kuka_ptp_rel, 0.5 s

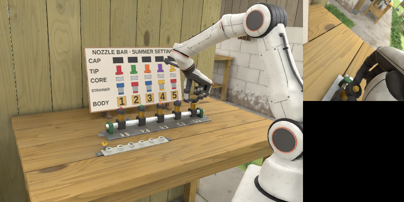R joints 26 21 95 -65 80 82, 519 -382 90, -1 -2 -100, -39 -92 2, 15, tips 23 41 155, 25 90 156, 9 64 89, -14 61 79, -31 59 72. Torso joints 426. Base. Camera 77 825 467, 48 -83 -29, -86 -51 5

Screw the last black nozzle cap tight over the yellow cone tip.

PTP_REL {A1 0.72, A2 12.38, A3 -18.70, A4 -4.37, A5 29.92, A6 5.81}
GRIP(13.6)
SET_thumb({thumb_x -2.7, thumb_y -7.7, thumb_z 2.2})
SET_index({index_x -1.4, index_y 7.8, index_z 2.9})
